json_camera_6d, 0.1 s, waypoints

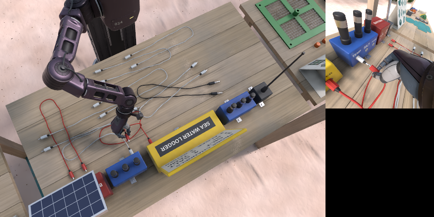R -159 113 1175, 27 51 82, -78 61 -13, 2, tips 17 29 104, 13 50 105, 5 38 53, -9 36 47, -18 35 43. Base. Camera 1231, 6 -31 -95
{"arm": {"position": [-0.159, 0.113, 1.175], "rotation": [0.568, 0.602, -0.561, -0.779, 0.614, -0.130], "gripper": 0.002, "thumb": [0.017, 0.029, 0.104], "index": [0.013, 0.050, 0.105], "middle": [0.005, 0.038, 0.053], "ring": [-0.009, 0.036, 0.047], "little": [-0.018, 0.035, 0.043]}, "base": [0.000, 0.000, 0.000]}

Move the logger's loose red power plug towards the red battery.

{"arm": {"position": [-0.208, 0.135, 1.172], "rotation": [0.401, 0.692, -0.601, -0.900, 0.419, -0.118], "gripper": 0.000, "thumb": [0.014, 0.038, 0.101], "index": [0.015, 0.041, 0.102], "middle": [0.005, 0.038, 0.053], "ring": [-0.009, 0.036, 0.046], "little": [-0.018, 0.034, 0.043]}, "base": [0.000, 0.000, 0.001]}
